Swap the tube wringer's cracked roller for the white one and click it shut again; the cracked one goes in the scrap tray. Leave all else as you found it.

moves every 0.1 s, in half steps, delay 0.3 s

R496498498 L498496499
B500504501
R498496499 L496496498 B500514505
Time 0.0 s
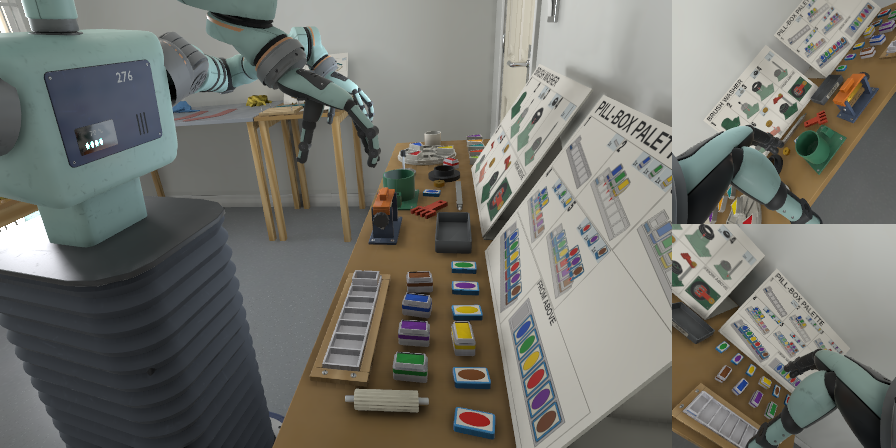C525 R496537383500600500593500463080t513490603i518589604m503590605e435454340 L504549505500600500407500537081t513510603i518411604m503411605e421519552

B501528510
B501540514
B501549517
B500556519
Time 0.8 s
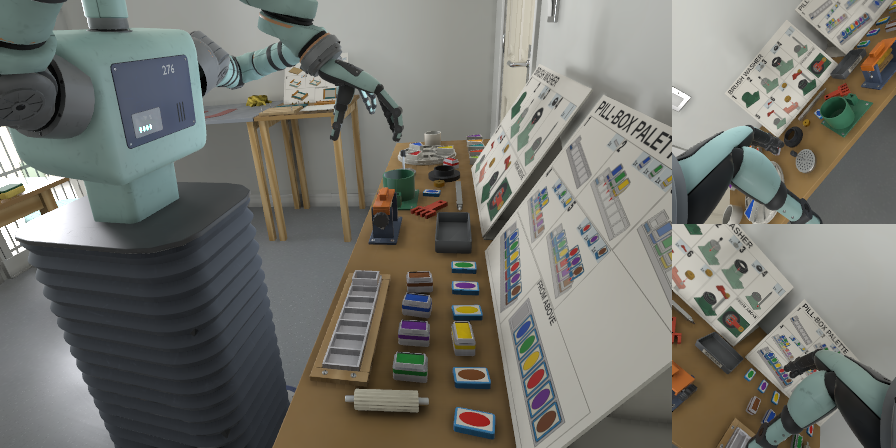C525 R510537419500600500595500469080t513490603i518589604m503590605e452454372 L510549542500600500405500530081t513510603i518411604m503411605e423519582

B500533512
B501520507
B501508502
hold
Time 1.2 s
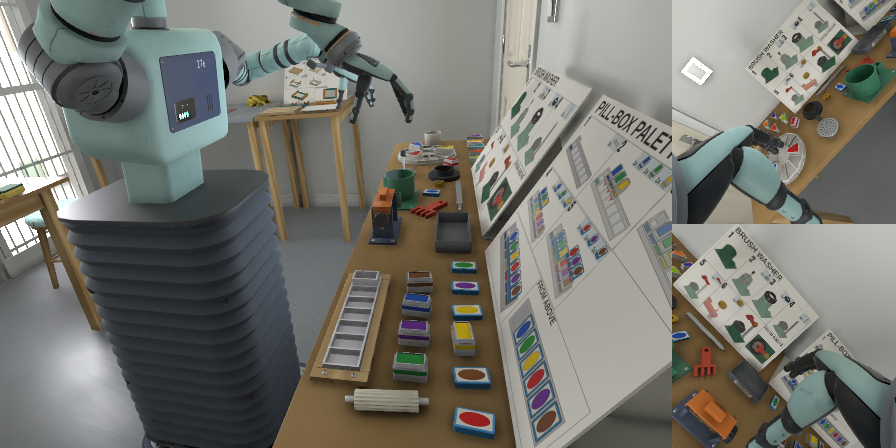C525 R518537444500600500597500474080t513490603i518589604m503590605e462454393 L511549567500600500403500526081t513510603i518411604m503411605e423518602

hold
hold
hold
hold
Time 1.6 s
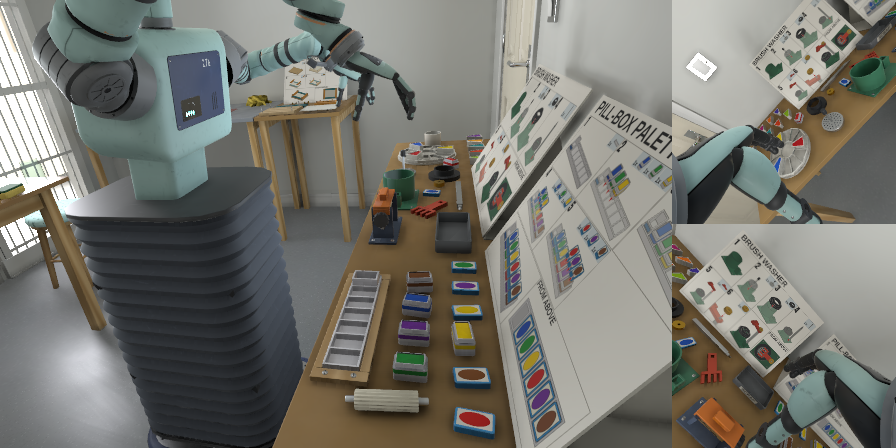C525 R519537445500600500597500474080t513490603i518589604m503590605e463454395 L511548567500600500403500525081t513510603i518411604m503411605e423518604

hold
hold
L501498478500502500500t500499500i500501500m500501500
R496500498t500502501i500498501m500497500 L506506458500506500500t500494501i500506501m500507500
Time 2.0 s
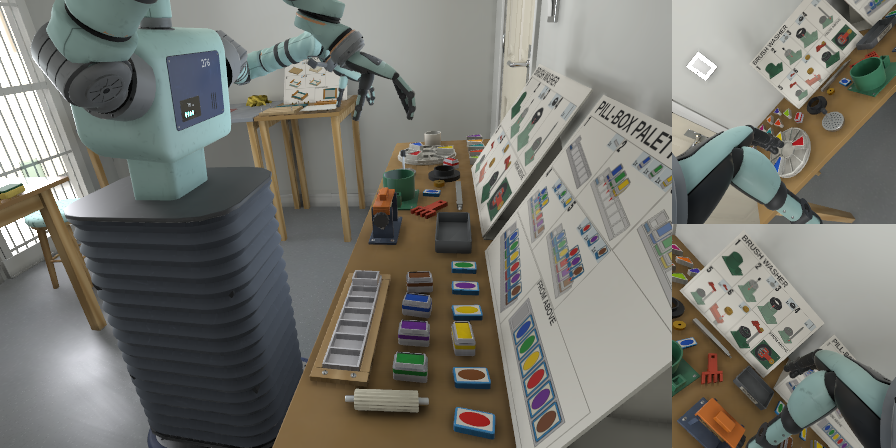C525 R519537446500600500597500474080t513490603i518589604m503590605e463454396 L511549568500600500403500525081t513510603i518411604m503411605e423519604

R492512502t500508501i500492501m500492500 L514514435500510500500t500489501i500511501m500512500
R486526504t500511501i500489501m500488500 L522518416500514500500t500485501i500514501m500512500
R490540502t500512500i500488500m500488500 L524518404500518500500t500487500i500512500m500512500
R496550498t500512500i500489500m500488500 L522518399498522499500t500489500i500511500m500512500
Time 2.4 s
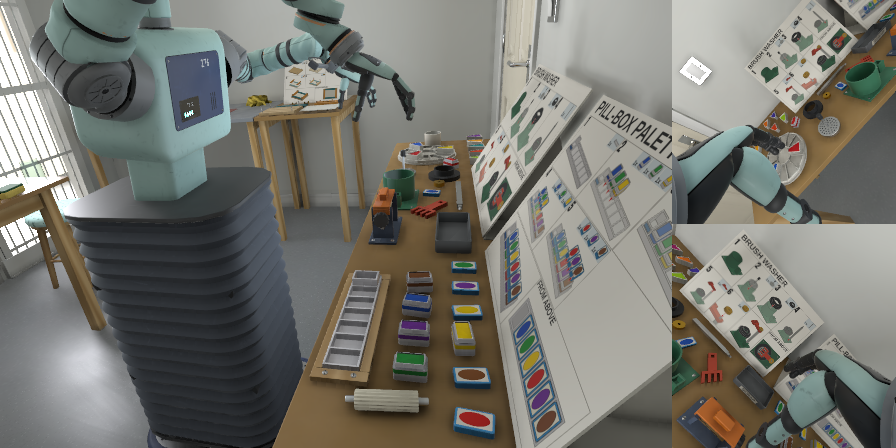C525 R518537445500600500597500475080t513491604i518588605m503588605e463454396 L512550562500600500404500528079t513507604i518415605m503415605e426518604

R496554498t500512500i500489500m500488500 L522518399498524499500t500489500i500511500m500512500
R496554498t500514500i500488500m500488500 L521518400498524499500t500494500i500505500m500505500e599432475
R496546498t500504500i500496500m500495500 L517516416498520499500t500496500i500504500m500505500e586474473
R496540500t500511499i500495499m500497499e512516507 L515512429499518497500i500503500m500502500e567544481
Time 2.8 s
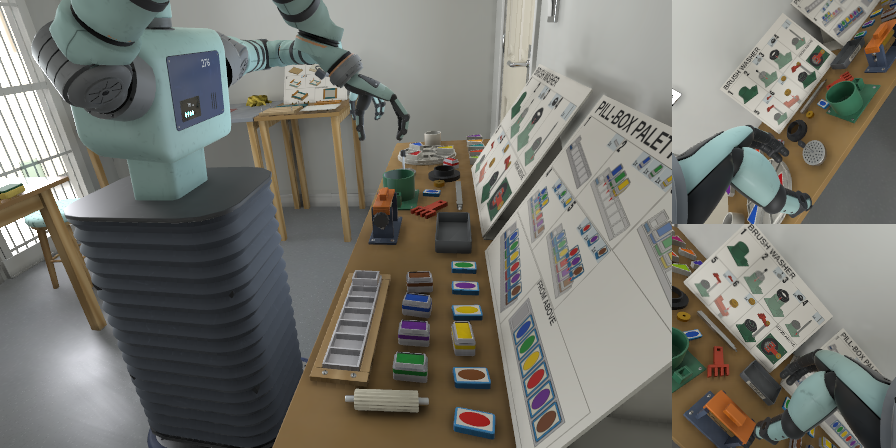C525 R517547446500600500597500474054t513506604i518572606m503573605e467458397 L518555541499600500409499542048t513491605i518431606m503430605e443509604

R496538500t500501500i500497500m500497500e517528507 L515512429496518498500t501486498i500511498m500506499e563588475
R497544501t500503500i500496500m500496500 L519516417498520499500t500497500i500503500m500501500
R498550499t501509498i500493499m500496499 L522516403498522499500t500501500i500498500
R497554496t502525493i499484496m500492498 L522520399498520499500
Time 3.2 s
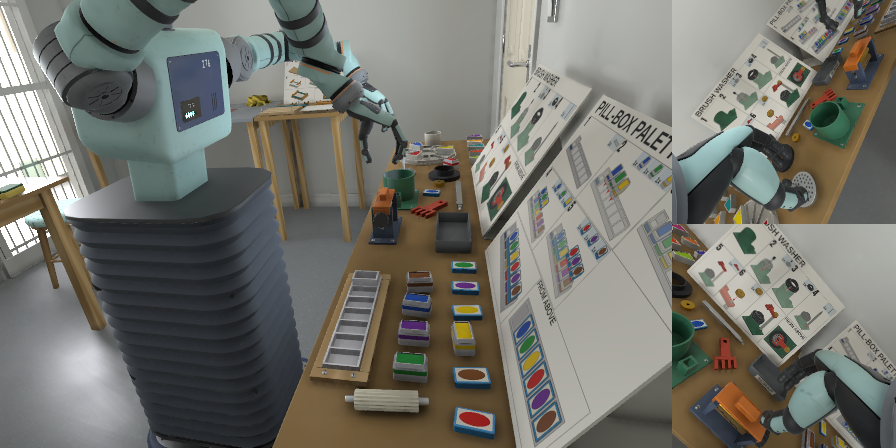C525 R517560446500600500597500475033t513518604i518563605m503564605e473466400 L523560521500600501417499556033t513484604i518439605m504437605e465510597

R499546497t500504500i500496500m500498500 L519518404500516500500
R496536498501498498500t499492502i500505501m500501501 L514512426501510498500
R496522500 L507506452499506497500
Rt499490502 L501500478
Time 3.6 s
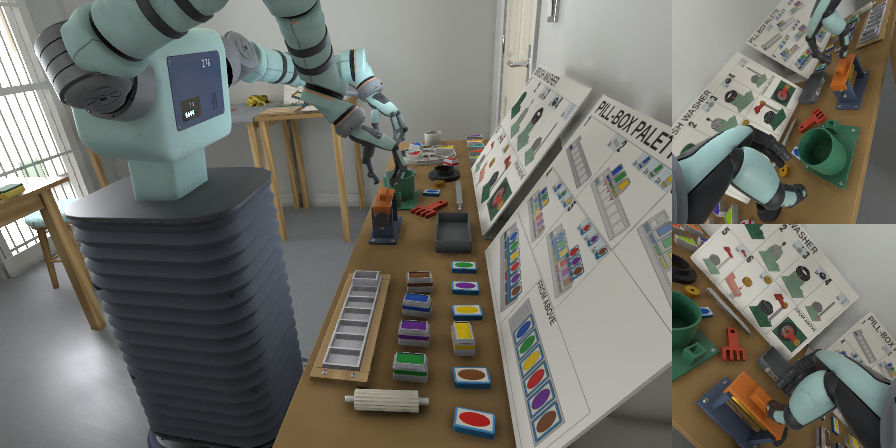C525 R517571446499600500597501474009t514532601i517551603m504558604e477474402 L528565500499600501427499568034t513484604i518437605m503437605e482528583

Rt500496500
R498496499
Rt500505500i500498500m500497500
Ri500496500m500495500
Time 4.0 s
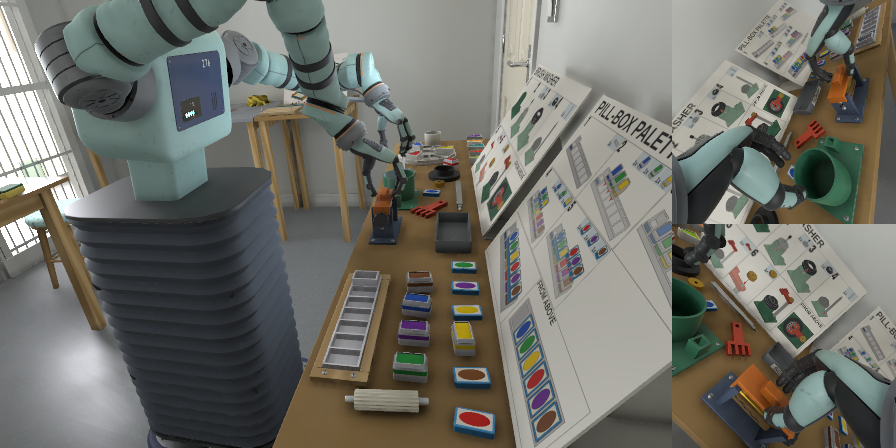C525 R517574446500600500597500475029t512518605i517560605m503560605e478477402 L529566494500600501428500570035t513484604i518437605m503437605e486532578

Rt500505500
Rt500501500i501500500m499500500
Rt501510497i500495499m500498499
Rt500501500i500498500m500499500
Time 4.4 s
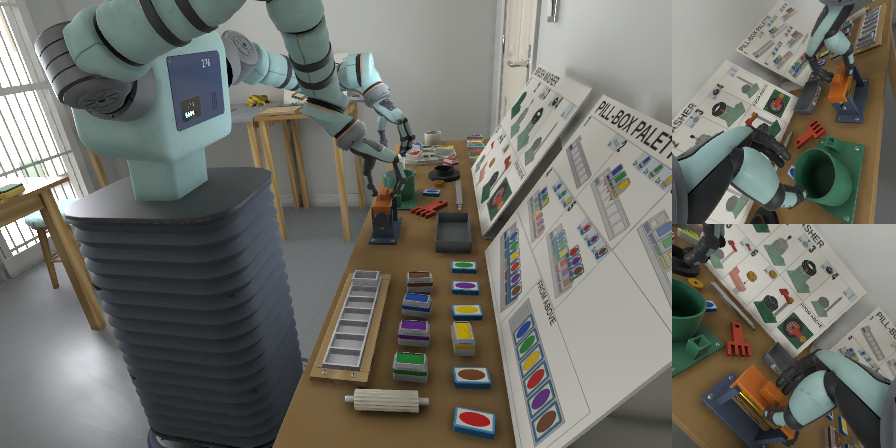C525 R517574446500600500597500475023t512522605i517558605m504557605e478477402 L529566494500600501428500570035t513484604i518437605m503437605e486532578

Rt501506498i500496499m500497499
Rt501513496i500492498m500495499
Rt500497501i500501501m500500501
hold
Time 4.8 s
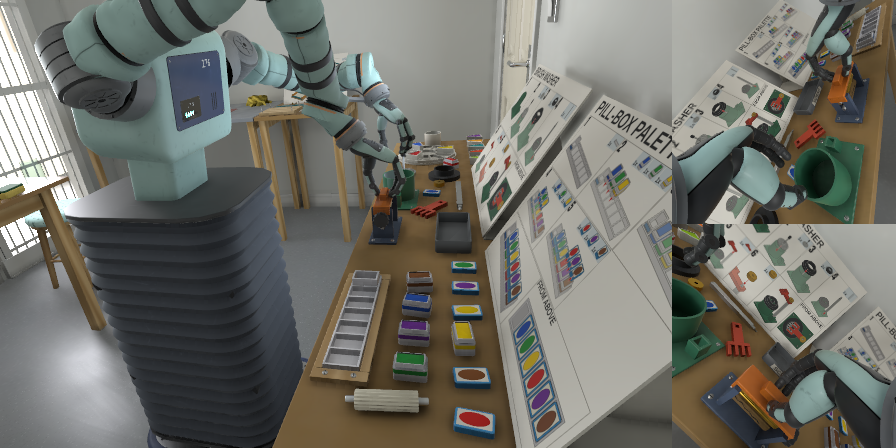C525 R517574446500600500597500475016t513526604i518555605m503555605e478477402 L529566494500600501428500570035t513484604i518437605m503437605e486532578

Rt499493502i500504501
Rt500496501i500501500
Rt500499500
hold
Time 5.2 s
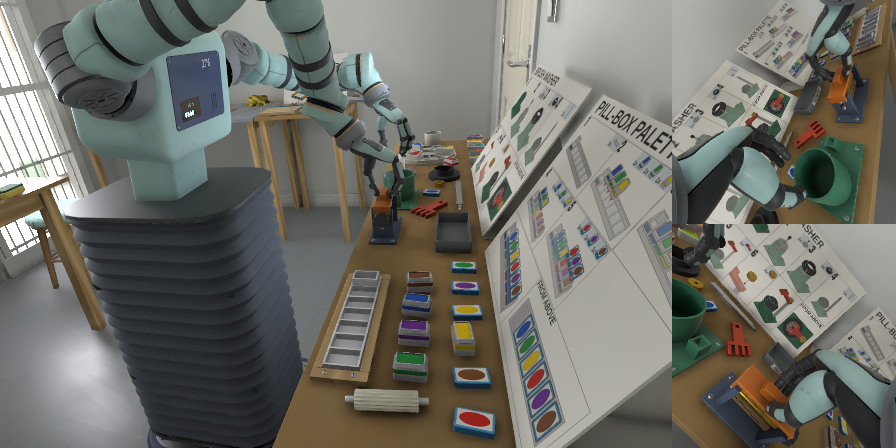C525 R517574446500600500597500475017t513525604i518555605m503554605e478477402 L529566494500600501428500570035t513484604i518437605m503437605e486532578

hold
R496496498 L496496498
L496494498
R496496498
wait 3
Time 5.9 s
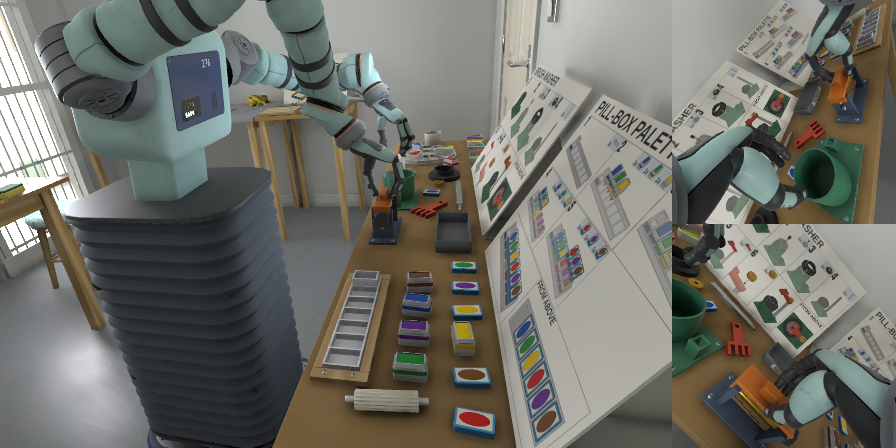C525 R517574446500600500597500475019t513523605i518555605m503555606e478477402 L529566494500600501428500570035t513484604i518437605m503437605e486532579

R497498501t500503500i500497500m500496500
Rt500506500i500495500m500494500
Ri500495500
Rt500505500i500495500m500499499
Rt500502500i500499500m500498499
Rt501512496i499492497m501494497 L496496500
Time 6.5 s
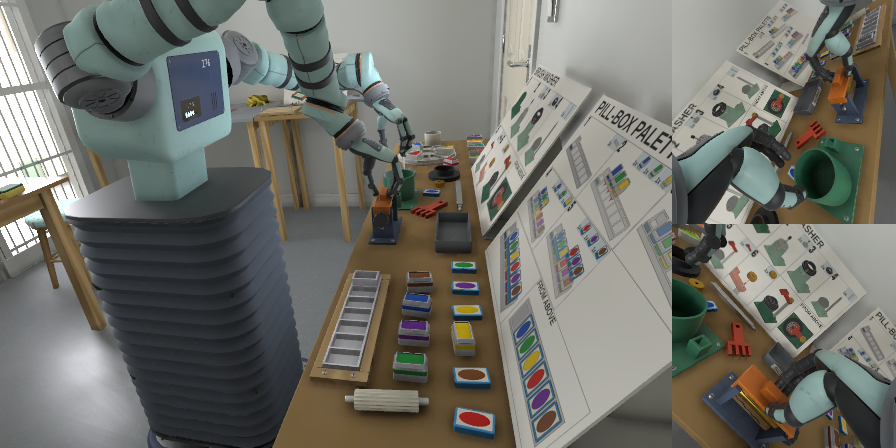C525 R517574446500600500597500475015t513525605i518553605m503552606e478477402 L529566494500600501428500570035t513484604i518437605m503437605e486532579

Rt502523490i499484493m501489496
Rt504530484i499479490m501486494
hold
Ri499479490
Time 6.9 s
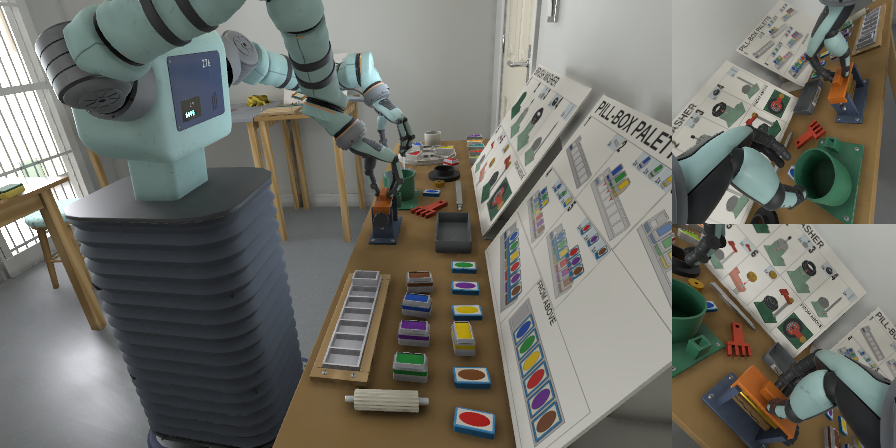C525 R517574446500600500597500475009t513530604i518551605m504551606e478477402 L529566494500600501428500570035t513484604i518437605m503437605e486531579

R498494499
R496490498
R498486499
R497482501
R496480500
R496482498
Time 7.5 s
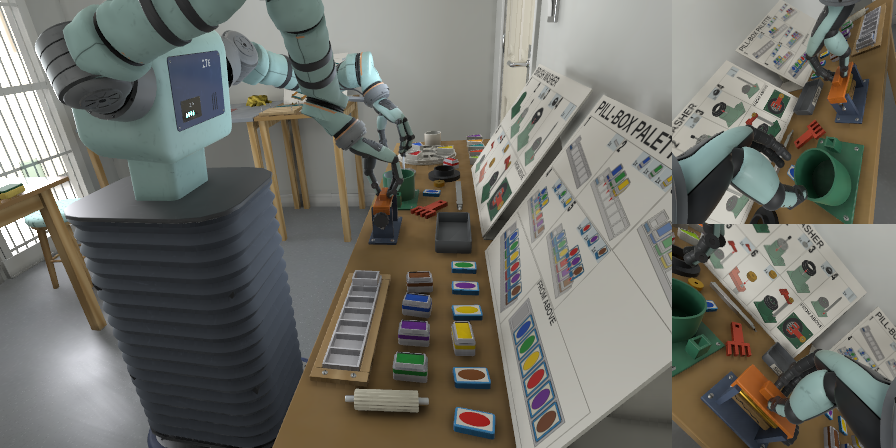C525 R517574446500600500597500475008t513530604i519550605m504551606e478477402 L529566494500600501428500570035t513484604i518437605m503437605e486531579

R498478499
R498476499
R496476498
R496484498
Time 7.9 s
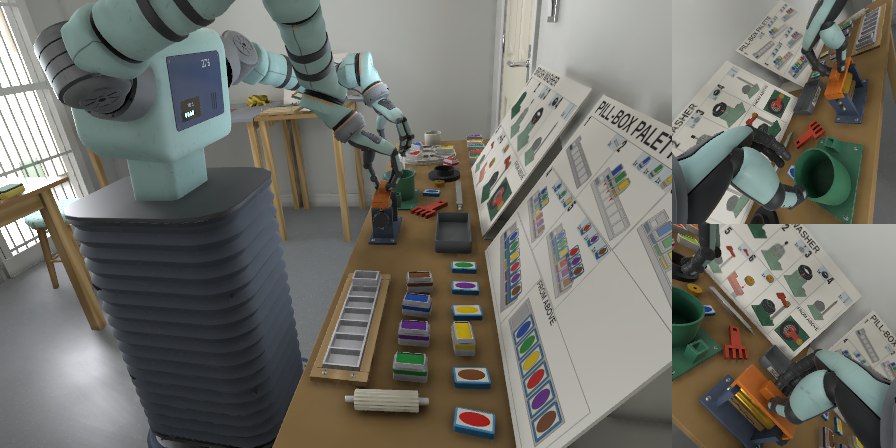C525 R517570446500600500597500475008t513530604i519550605m504550606e476473402 L529566494500600501428500570035t513484604i518437605m503437605e486531579

hold
R498496499
hold
R498496495t503526487i498482492m499488495
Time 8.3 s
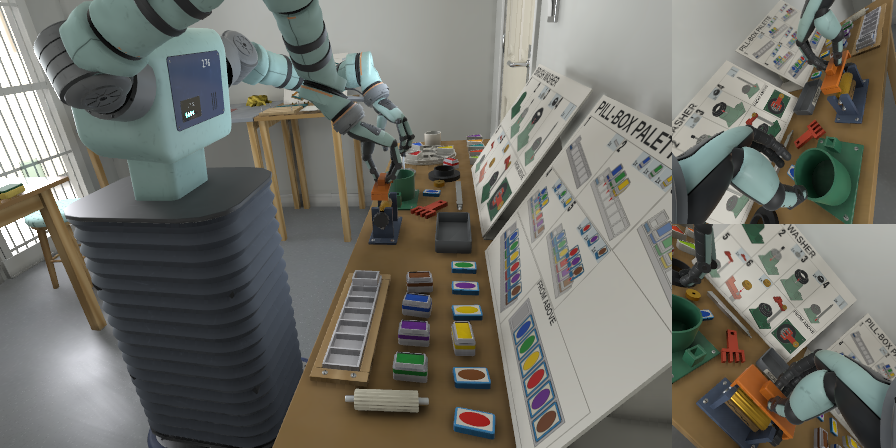C525 R517567446500600500597500475008t513530604i519550605m504550606e475471401 L529566494500600501428500570035t513484604i518437605m503437605e486531579

R502496479t502522491i498485494m499490496
R507498456t502519493i499487495m500492497
R512498427t501516494i500488496m501493497
R515498404t501515494i500489496m501494497
R517506396t501514495i499491497
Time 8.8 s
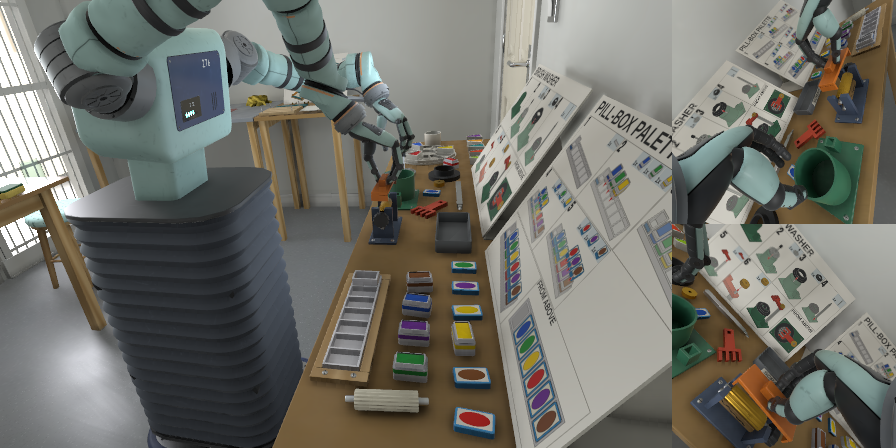C525 R517567443500600500597500475008t513529604i517550605m503550606e475471400 L529566494500600500428500570035t513484604i518437605m503437605e486531579

R517518400t500513496
R513538419i500492497m500495498
R510558442t500512496
R506570467
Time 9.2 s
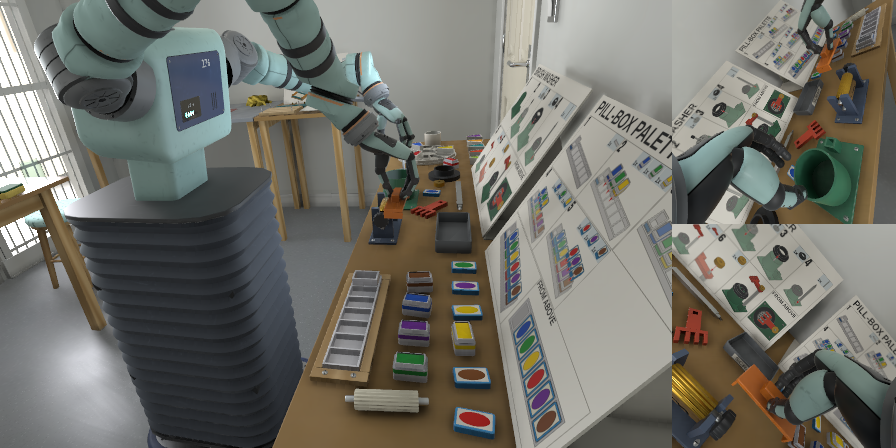C525 R521568422500600500597500475009t514529604i517550605m503550606e470471385 L529566494500600501428500570035t513484604i518437605m503437605e486531579

R500570487i499493498
R497554496
R498532499t500509497i499495498m500497498
R497514501t500503499i500498499m500499499
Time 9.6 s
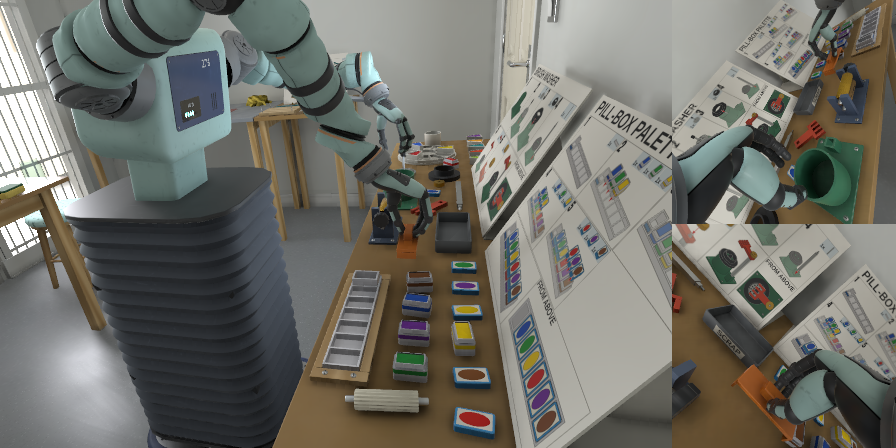C525 R524584411500600500597500475009t513528604i518550605m503550606e471484377 L529566494500600501428500570035t513484604i518437605m503437605e486531579

Rt500499500i501500500m500501500
Rt500499500i501501500m500501500
R498496499t500498500i501502500m500502500
Rt500498500i500502500m500503500
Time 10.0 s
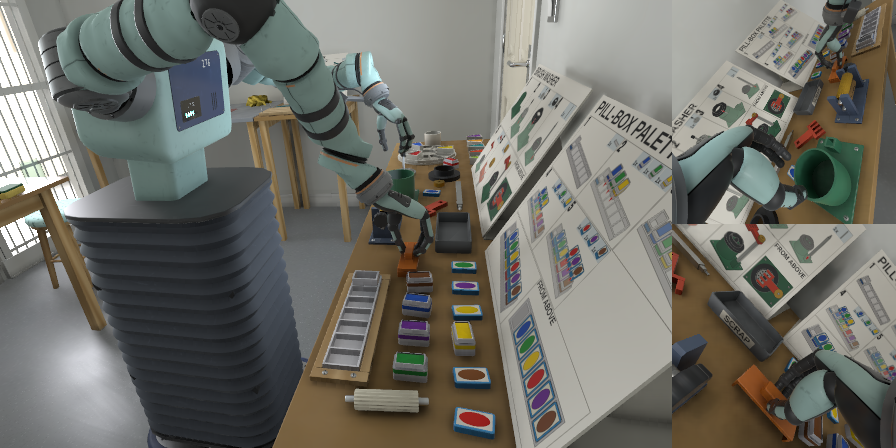C525 R523589411500600500597500475011t513527605i518551605m503551606e472489377 L529566494500600501428500570035t513484604i518437605m503437605e486531579

Rt500495500i500505500m500506500
Rt500494500i500506500m500507500
Rt500496500m500505500
Ri499503500
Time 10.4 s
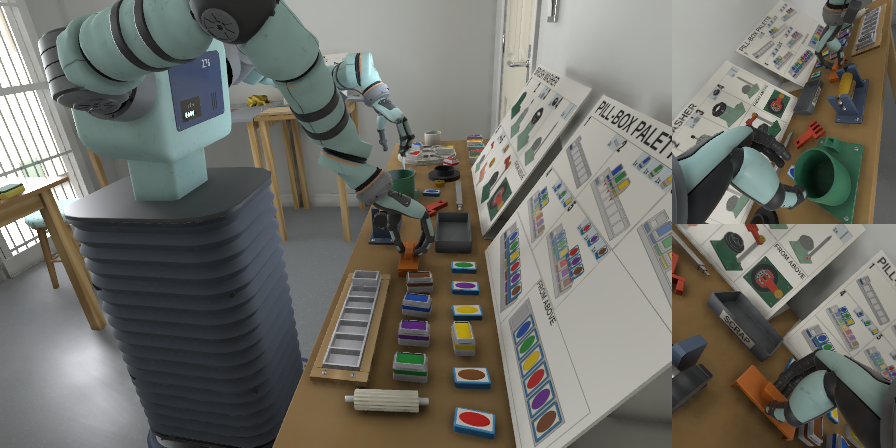C525 R524589411500600500597500475017t513524605i518554605m503554606e472488377 L529566494500600501428500570035t513484604i518437605m503437605e486531579

hold
hold
hold
hold
R498480499 L492496480500498500500
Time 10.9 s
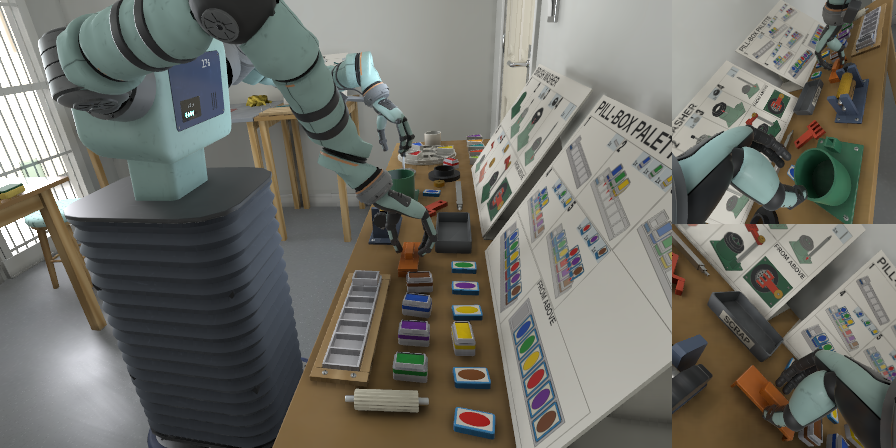C525 R524589411500600500597500475026t513520605i517559605m503559606e472488377 L529566494500600501428500570035t513484604i518437605m503437605e486531579

R496460498500496500500 L488496459500492500500
R491438495500488500500 L481496433500484500500
R487422491500478500500t500498500i500502500m500501500e461450466 L474498412500476500500e548536414
R481430485500470500500t500495500i500504500m500504500e451460451 L473496402500470500500
R474444482500468500500e448478445 L472496399500468500500
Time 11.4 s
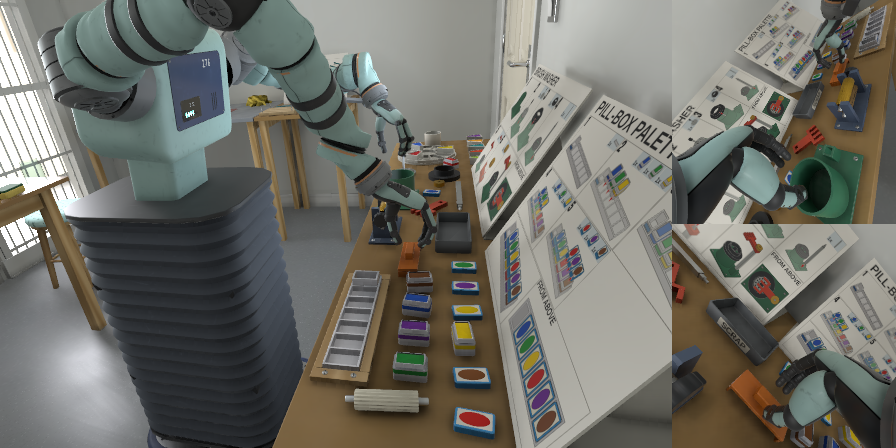C525 R523583411500600500598500478026t513520605i517559605m503559606e471485376 L528566488500600501425500566035t513484604i518437605m503437605e489533575

R466458475501468503500e444488443 L471496401499468497500
R460470470501466503500i500501500e439498440 L473498402499470497500
R448480466500468500500e434508440 L474504405500470500500
R439492461500470500500e429512442 L473516411500472500500
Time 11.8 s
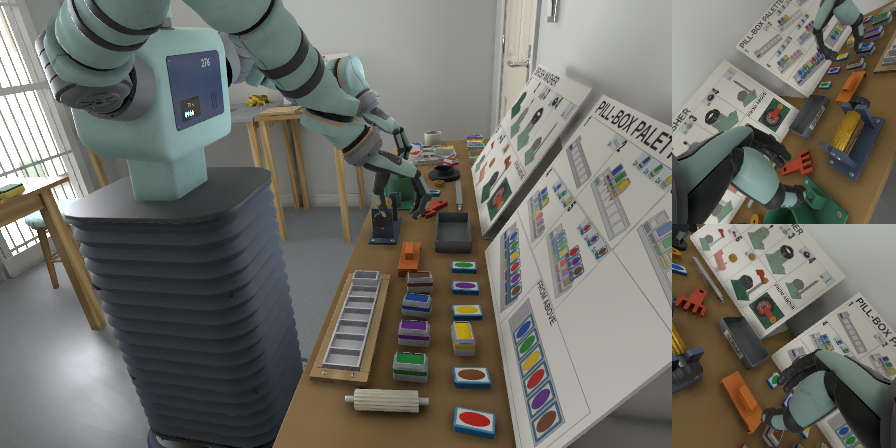C525 R519569408500600500600500500033t513516605i517562605m503563606e461476367 L522566467499600501412499548035t513484604i518437605m504437605e499539554

R448496466500478500500e438514454 L480528435498482499500
R461498475502488501500e455514469 L487540464498490499500
R480498491e480506487 L493548487
Re496504495 L499550502
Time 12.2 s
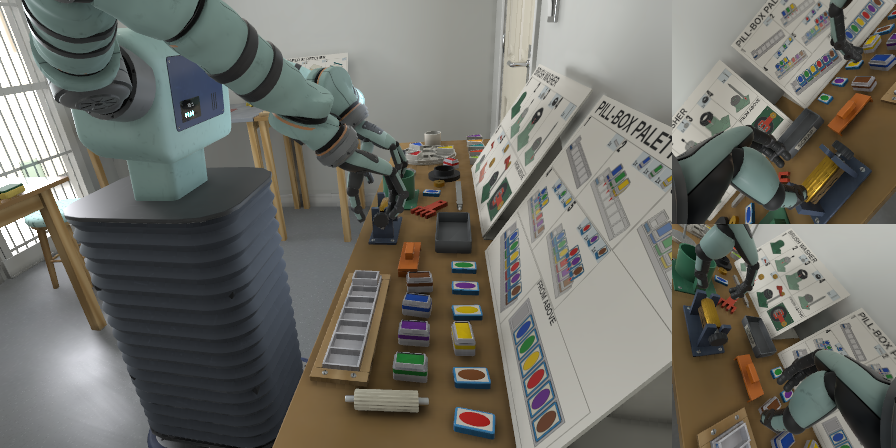C525 R508566400500600500597500523035t513516605i517563605m503563606e445477353 L516569446500600501404500528035t513484604i518437605m504437605e503542527

L499542506
L498526504
L499510502
hold
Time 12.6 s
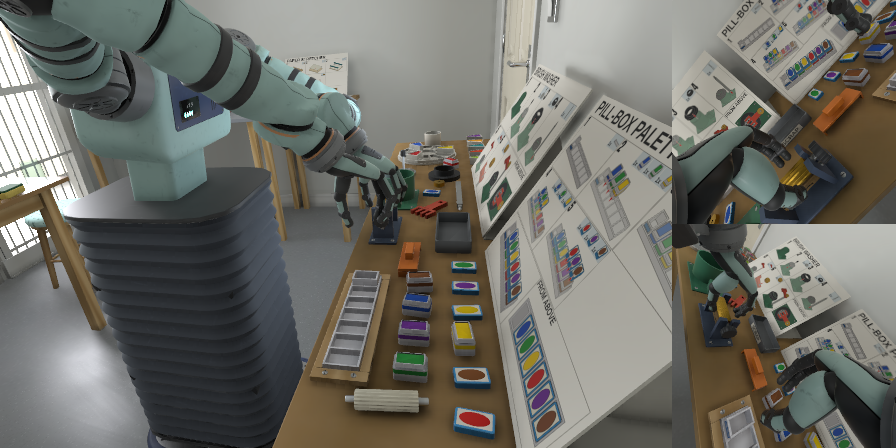C525 R504566398500600501596500526035t513516605i517563605m503563606e439479349 L516580443500600501403500525035t513484604i518437605m504437605e500547522

R497498501
Lt500497500i500503500m500503500
Lt500495500m500502500
Lt501483497i500510498m500506499
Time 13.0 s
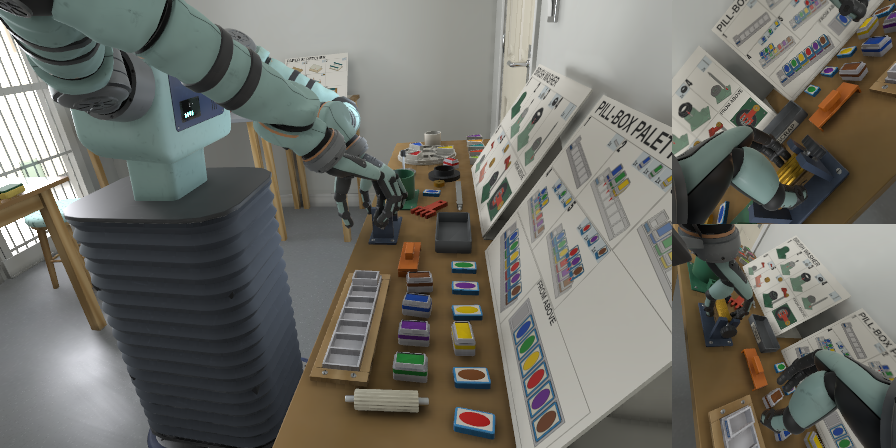C525 R504566397500600501597500526035t513516605i517563605m503563606e439479349 L516583443500600500403500525035t513484604i518437605m504437605e499548523

Lt500498500i500502500m500501500
Lt501487497i500509498m500506499
Lt499506501i500498501m500499500
Lt499506501m500499500
Lt499508501
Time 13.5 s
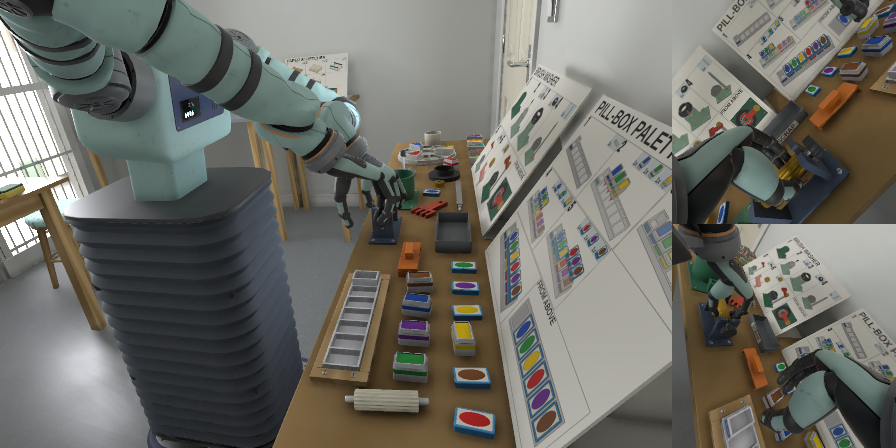C525 R504566397500600501597500526035t513516605i517563605m503563606e439479349 L516583443500600500403500525022t513476604i518442605m504441605e499548523

Lt500504500
Lt500501500
Lt500499500
hold
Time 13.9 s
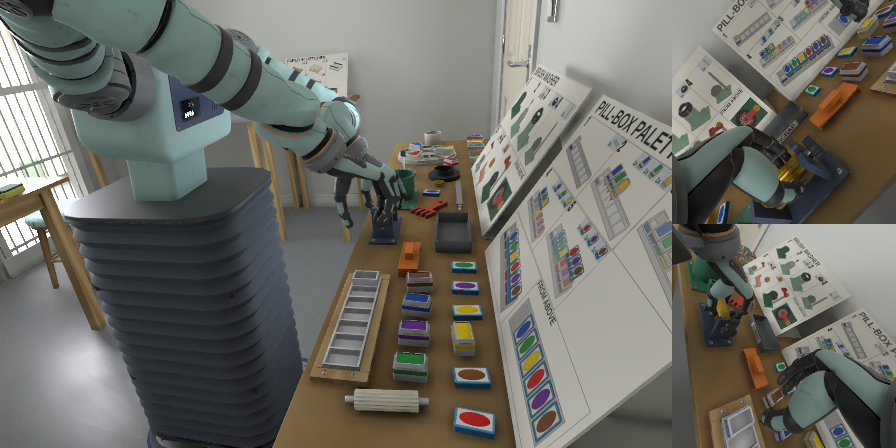C525 R504566397500600501597500526035t513516605i517563605m503563606e439479349 L516583443500600500403500525027t512480604i518441606m504441605e499548523

R500496504 L500498504
hold
hold
hold
hold
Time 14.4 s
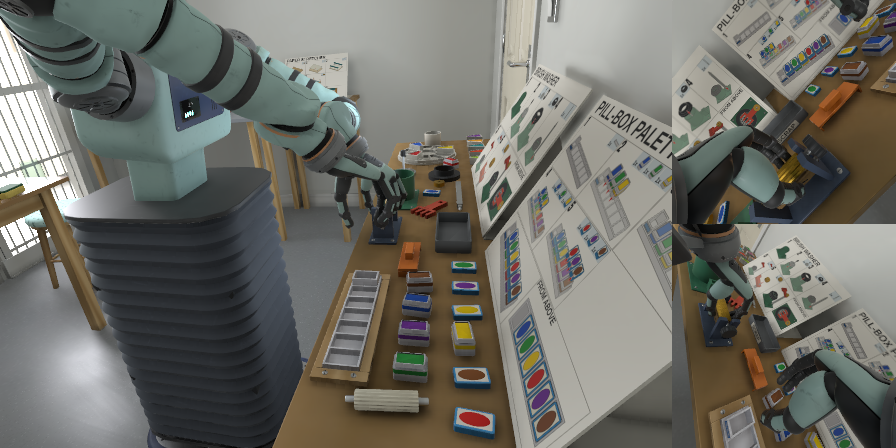C525 R504566398500600501597500526035t513516605i517563605m503563606e439479349 L516583443500600500403500525027t513481604i518441606m504441605e499548523

L501498503
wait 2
Lt500497500i500504500m500502500
Lt500495500i500506500m500504500
Lt500495500i500507499m500504500
Lt500496500m500504500
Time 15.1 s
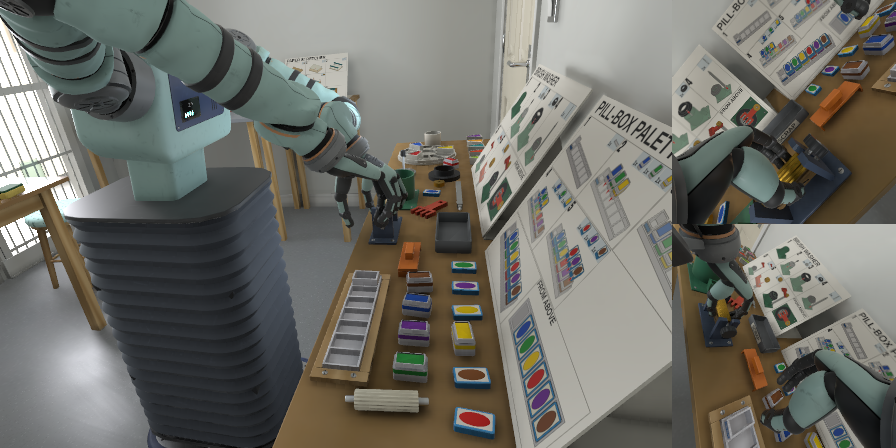C525 R504566398500600501597500526035t513516605i517563605m503563606e439479349 L516583443500600500403500525027t513481604i518441606m504441605e499548524

Lt500501500i500501499m500505500
Lt500496499i500505499m500501500
Lt501488496i499510497m500502498
Lt502480493i499514495m500505497
